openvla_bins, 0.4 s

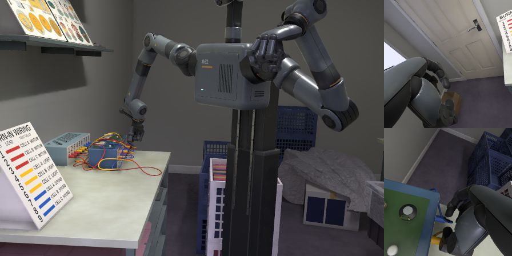R -327 82 2167, -32 95 2, 21 5 98, 9, tips 17 29 107, 26 64 109, 6 44 75, -13 40 66. L 189 -150 1050, -20 98 4, 79 14 59, 10, tips 18 -28 107, 26 -65 109, 6 -44 75, -13 -40 67. Base. Camera 1307, 4 -99 -16

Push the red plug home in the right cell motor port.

159 126 95 137 114 129 27 128 128 128 128 128 128 128 128 128 128 128 128 129 128 128 128 128 128 27 128 128 128 128 128 128 128 128 128 128 128 128 128 128 128
